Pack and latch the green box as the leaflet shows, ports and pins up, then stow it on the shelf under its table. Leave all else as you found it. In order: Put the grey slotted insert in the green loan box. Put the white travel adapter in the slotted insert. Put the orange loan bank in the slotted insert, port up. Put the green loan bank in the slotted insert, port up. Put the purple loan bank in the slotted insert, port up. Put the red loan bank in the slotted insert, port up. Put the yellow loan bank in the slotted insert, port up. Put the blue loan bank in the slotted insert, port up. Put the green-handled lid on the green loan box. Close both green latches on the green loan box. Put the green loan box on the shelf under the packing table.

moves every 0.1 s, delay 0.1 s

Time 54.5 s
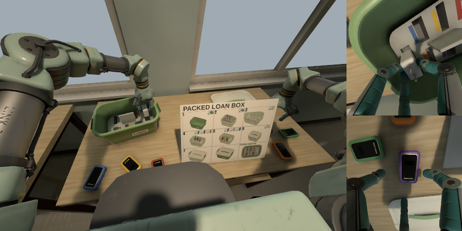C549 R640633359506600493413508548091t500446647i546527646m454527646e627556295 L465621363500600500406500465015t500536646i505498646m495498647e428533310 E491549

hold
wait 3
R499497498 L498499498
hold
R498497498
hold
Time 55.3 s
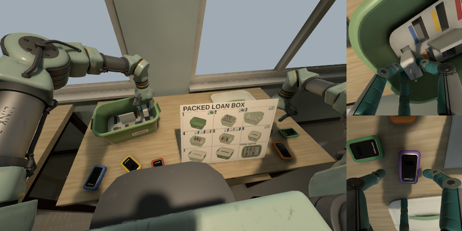C549 R640633359506600494413508548091t500446647i546527646m454527646e627556295 L465621363500600500406500465015t500536646i505498646m495498647e428533310 E491549

L499498498
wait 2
L500503498
L501509497500499499500
L501514497
L501515497e501519505
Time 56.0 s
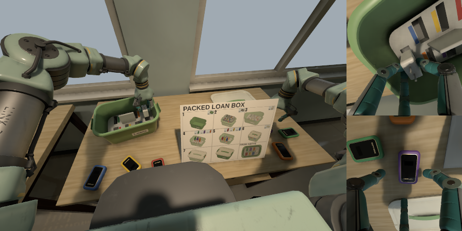C549 R640633359506600494413508548091t500446647i546527646m454527646e627556295 L465622363500600500407500464015t500536646i505498646m495498647e428533310 E491549

L500515498500500500500e500520504
L500515498e500521504
L499518498
L499520498
L499516498
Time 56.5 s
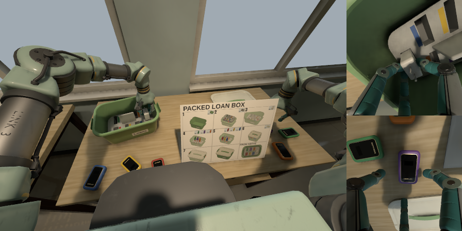C549 R640633359506600494413508548091t500446647i546527646m454527646e627556295 L466628363500600500407500464015t500536646i505498646m495498647e427539311 E491549

hold
hold
hold
hold
Lt500497499i485508489m516509488
Lt500519499i503497500m496497500
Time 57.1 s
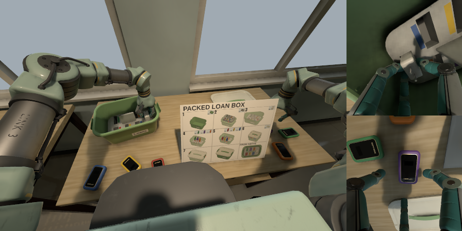C549 R640633359506600494413508548091t500446647i546527646m454527646e627556295 L466633363500600500407500464015t500536646i505498646m495498647e427543311 E491549

Lt500519499
Lt500519499
Lt500502500
Lt500493501
Lt500490501
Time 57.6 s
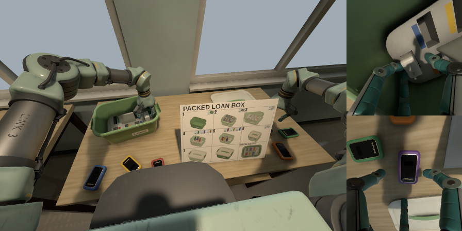C549 R640633359506600494413508548091t500446647i546527646m454527646e627556295 L466633363500600500407500464035t500557645i508495646m492495647e427543311 E491549

Lt500494501
hold
hold
R495509495501501499500 L500486499
R491520491 L501472499
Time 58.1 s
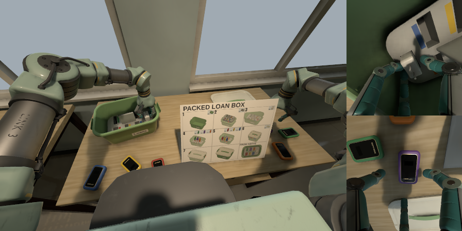C549 R640633359506600494413508548091t500446647i546527646m454527646e627556295 L466633363500600500407500464028t500547646i508495646m491495647e427543311 E491549

R491528491 L501454499
R494529493500501500500 L500442498
R497523496 L498435498
R498517498 L498435498
L498452498
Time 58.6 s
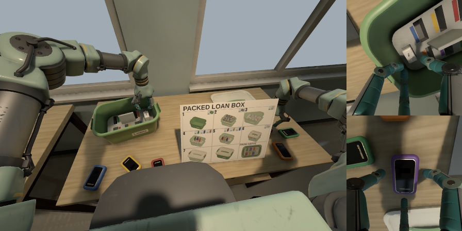C549 R638644357506600494413509549091t500446647i546527646m454527646e628560294 L466614363500600500407500464028t500547646i508495646m491495647e426532309 E491549

L499471498
hold
R499499499
hold
hold
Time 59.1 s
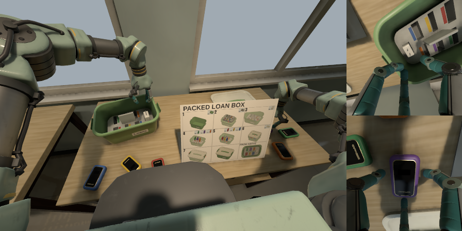C549 R638645358506600494413509549091t500446647i546527646m454527646e627561295 L466605363500600500407500464028t500547646i508495646m491495647e426525307 E491549

Rt500504500i496498500m504498500
Rt500505500i495497500m505497500
Rt500505500
Rt500505500i495497500m505497500
Rt500505500i496498500m504497500
Rt500505500i496498500m504498500
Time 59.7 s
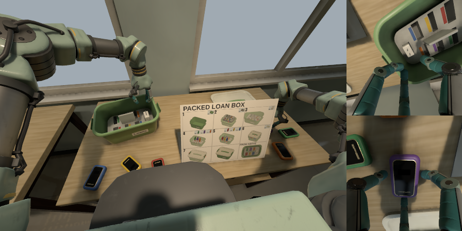C549 R638646358506600494413509549081t500451647i542524646m458524646e627561295 L466605363500600500407500464028t500547646i508495646m491495647e426525307 E491549

Rt500505500i496498500m504498500 L499499498
Rt500505500i496498500m504498500
Rt500505500i496497500m504498500
Rt500501500i499499500m501499500
Rt500504499i494497499m505497499
Rt500508498i490494498m510494498
R499497498t500509498i488493497m512493497
R499489498
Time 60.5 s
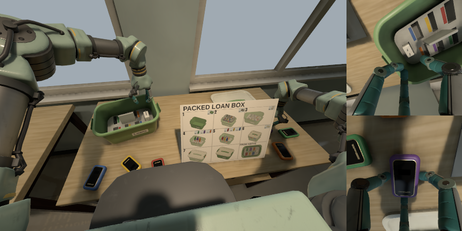C549 R638646358506600494413509549067t500459646i536521646m464521646e627561295 L466605363500600500407500464028t500547646i508495646m491495647e426525307 E491549

R499478498
R499459498500498501500t500509498i490492498m508495498
R499443498500494502500t500510499i489491498m508496499
R499429498499484505500t500507499i492495499m507496499
R500420498498474507500t500507499i493497499m507496499
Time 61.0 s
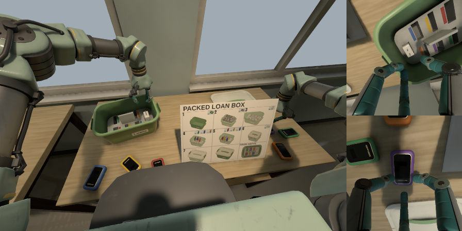C549 R638633357505600494412508546042t500470645i525513644m475514644e629557293 L466605363500600500407500464028t500547646i508495646m491495647e426525307 E491549

R499427498498471508500t500501502i500501503m500500503
R499450498499479506500t500500502i501501503m499501503
Rt500501502i500500502m500500502
Rt500503501i497498501m503498501
Rt500504500i496498500m504498500
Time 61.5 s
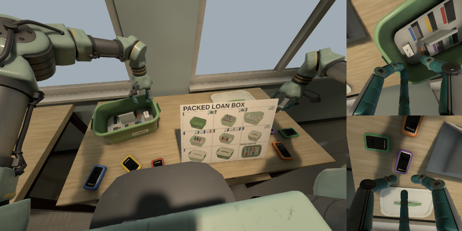C549 R638613357499600493402501520035t500474646i522513646m478513646e630548291 L466605363500600500407500464028t500547646i508495646m491495647e426525307 E491549

Rt500505500i496497500m504497500
Rt500505500i495497500m505497500
Rt500505500i496497500m504497500
Rt500505500i495497500m505498500
Rt500505500i495497500m505497500
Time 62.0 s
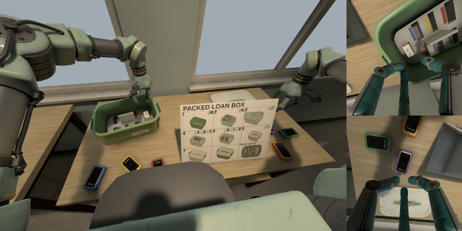C549 R638612357499600493402501520022t500480647i516509647m483509647e630548291 L466605363500600500407500464028t500547646i508495646m491495647e426525307 E491549

Rt500505500i495498500m505497500
Rt500505500i495497500m505497500
Rt500505500i495497500m505497500
Rt500505500i495497500m505497500
R499498498500499500500t500501500i499500500m501500500
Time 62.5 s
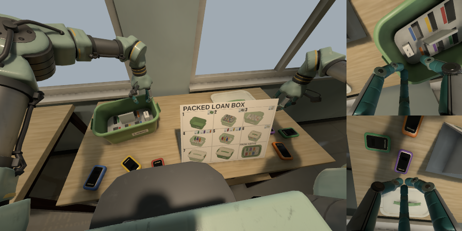C549 R638612357499600493402501520005t500489647i509505647m491505647e630548291 L466605363500600500407500464028t500547646i508495646m491495647e426525307 E491549

R499501498500487500500t500489500i510506499m490506499
R500506497500469501500t500480500i518511499m482510499
R500510497500453501500t500475500i523513500m477513500
R501513496500444502500t500474499i525514500m476514500
R501513496500441502500t500475500i524514500m476514500
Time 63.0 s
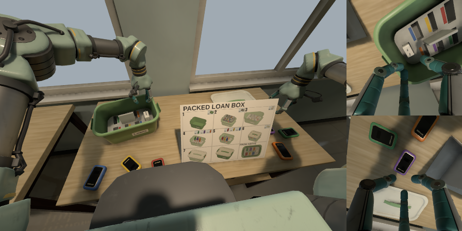C549 R638615357501600493401500488047t500467647i526515647m473515647e630548291 L466605363500600500407500464028t500547646i508495646m491495647e426525307 E491549

R501513496500440502500t500483500
R501514496499439501500
R501515496499439501500
R500516496498439501500
R500517496498440502500
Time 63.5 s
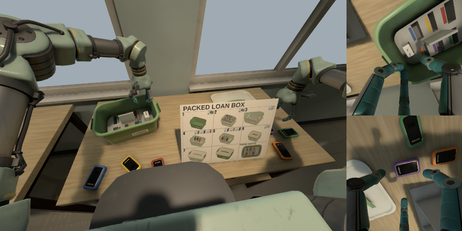C549 R639620356504600493434497425091t500446647i546527647m454527647e631550290 L466605363500600500407500464028t500547646i508495646m491495647e426525307 E491549

R500524496498447501500
R500532496498456501500
R500529497499470501500
R499519498
R499508499500493500500
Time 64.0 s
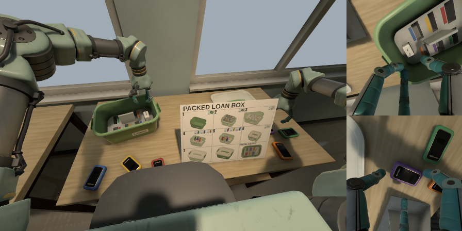C549 R640631355506600494496494400091t500446647i546527647m453527646e631553290 L466605363500600500407500464028t500547646i508495646m491495647e426525307 E491549

R499501499
hold
hold
R499509498
R499521499
R499529499
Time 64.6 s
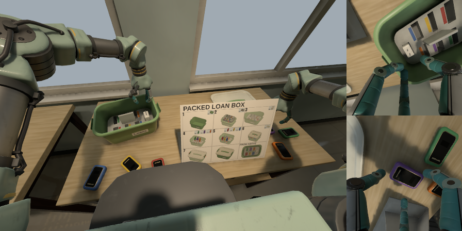C549 R640634356506600494502494400091t500446647i546527647m453527646e630554291 L466605363500600500407500464028t500547646i508495646m491495647e426525307 E491549

R499529499
R498523498
R499517498
R499509498
hold
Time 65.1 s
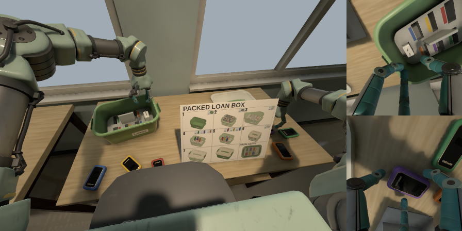C549 R639644355506600494502494400092t500446647i546527646m453527646e629559293 L466605363500600500407500464028t500547646i508495646m491495647e426525307 E491549

hold
hold
hold
Rt500505500i496497500m505497500
hold
Rt500505500i496497500
